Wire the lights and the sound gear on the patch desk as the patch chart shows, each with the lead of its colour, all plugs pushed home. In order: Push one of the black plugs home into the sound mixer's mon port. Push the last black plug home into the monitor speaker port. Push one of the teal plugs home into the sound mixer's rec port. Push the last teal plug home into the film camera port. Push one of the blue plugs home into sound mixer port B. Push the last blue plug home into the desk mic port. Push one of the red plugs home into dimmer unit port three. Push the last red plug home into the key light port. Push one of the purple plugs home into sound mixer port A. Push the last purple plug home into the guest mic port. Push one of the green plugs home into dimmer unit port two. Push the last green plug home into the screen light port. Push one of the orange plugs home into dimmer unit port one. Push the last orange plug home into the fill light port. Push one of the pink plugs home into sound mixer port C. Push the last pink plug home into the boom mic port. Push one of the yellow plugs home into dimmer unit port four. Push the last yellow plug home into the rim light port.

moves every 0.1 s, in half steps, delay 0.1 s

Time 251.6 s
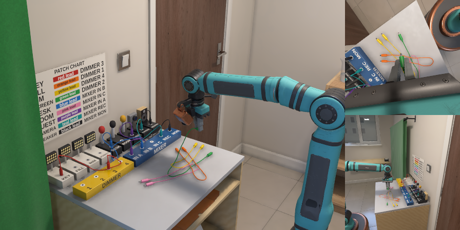C524 R529692647509599507556501417012

R453388406482536529500
R460380417484534528500
R466372429486534529500
R477364448490530526500
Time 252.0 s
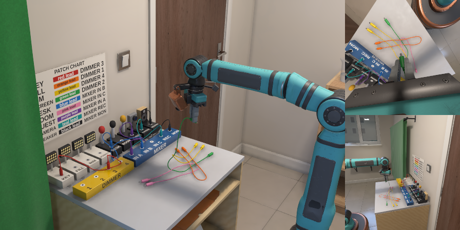C524 R522676634496600499541500409012

R484358464493528523500
R492354480493526521500
R497352489495524517500
R499350496495524517500
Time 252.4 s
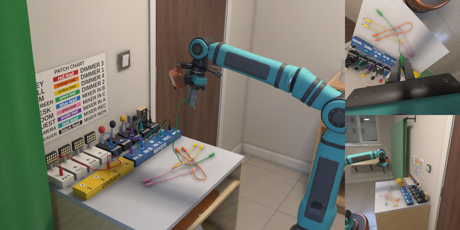C524 R519651627481598495524500403012

R500350498496524516500
R502350498497524516500
R502352500499522516500
R500352500500522516500
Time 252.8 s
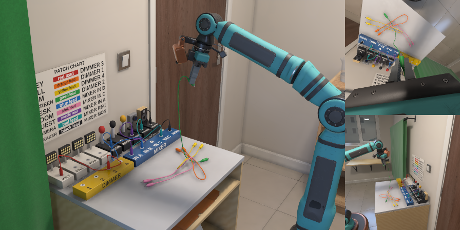C524 R518627627472596496511500401012

R500354498500522516500
R500364498499522516500
R502382498500518514500
R502406500500514510500
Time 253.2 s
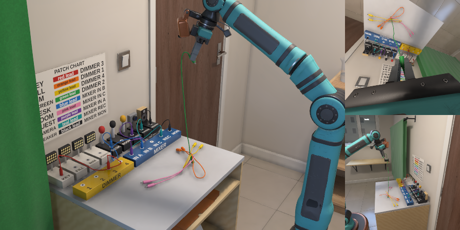C524 R518605627463593500499500400012

R502430500500510508500
R500458500
R500478498500504502500
hold
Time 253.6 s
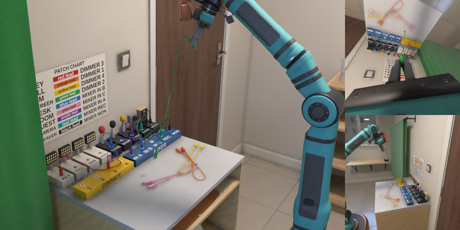C524 R518594627460591502494500400012

hold
hold
R504498500
hold
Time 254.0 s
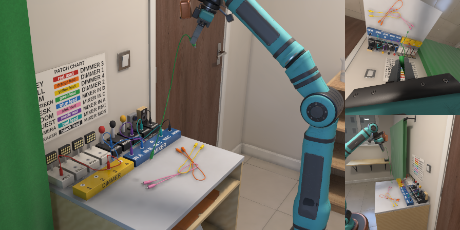C524 R518593627460591503493500400012

hold
R504498500
hold
hold
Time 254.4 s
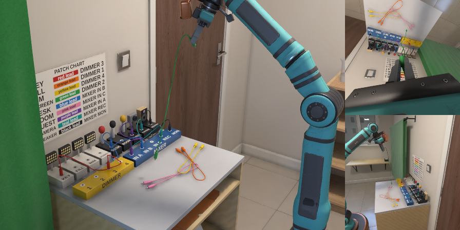C524 R518593627460591503493500400012

hold
hold
hold
hold
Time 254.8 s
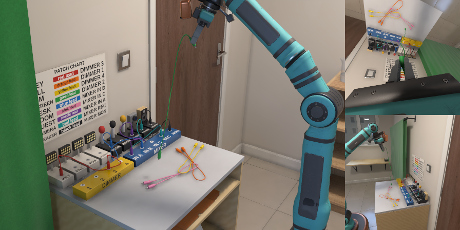C524 R518593627460591503493500400012

hold
hold
hold
hold
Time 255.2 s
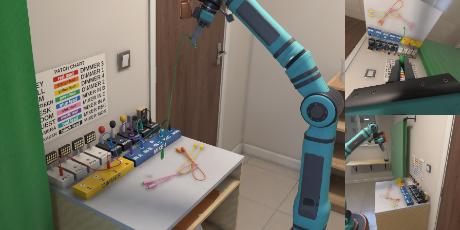C524 R518593627460591503493500400012

hold
hold
hold
hold
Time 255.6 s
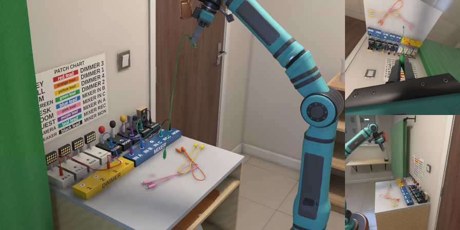C524 R518593627460591503493500400012

hold
hold
hold
hold
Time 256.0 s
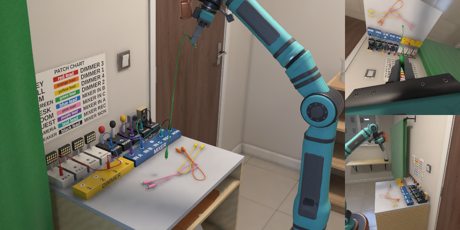C524 R518593627460591503493500400012

hold
hold
hold
hold
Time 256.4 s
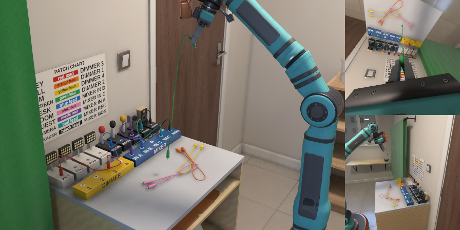C524 R518593627460591503493500400012

hold
hold
hold
hold
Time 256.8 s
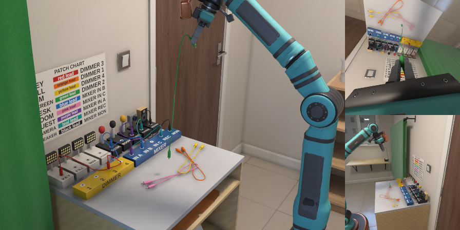C524 R518593627460591503493500400012

hold
hold
hold
hold
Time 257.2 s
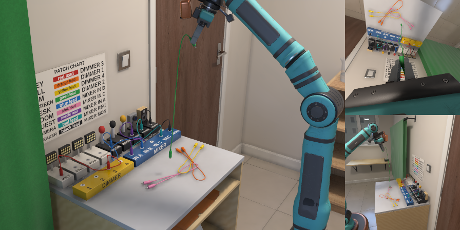C524 R518593627460591503493500400012

hold
hold
hold
hold
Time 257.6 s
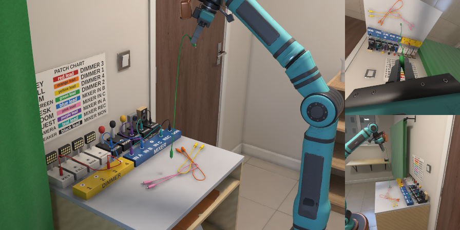C524 R518593627460591503493500400012

hold
hold
hold
hold
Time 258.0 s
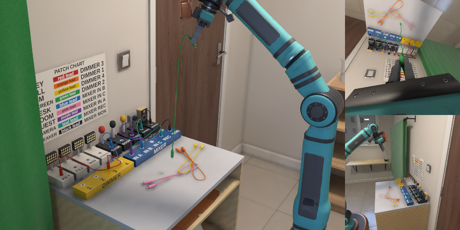C524 R518593627460591503493500400012

hold
hold
hold
hold
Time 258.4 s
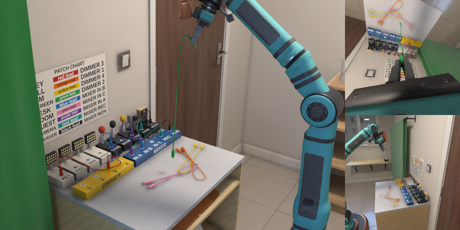C524 R518593627460591503493500400012

hold
hold
hold
hold
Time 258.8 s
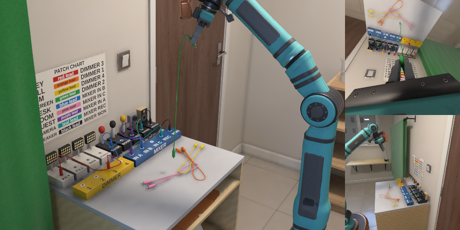C524 R518593627460591503493500400012

hold
hold
R505504456
R508510411
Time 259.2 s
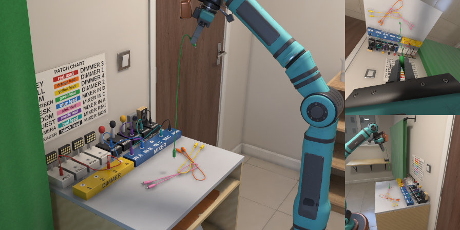C524 R518593627460591503493500400012

R511516371
R512514361
R509516373
R506514389
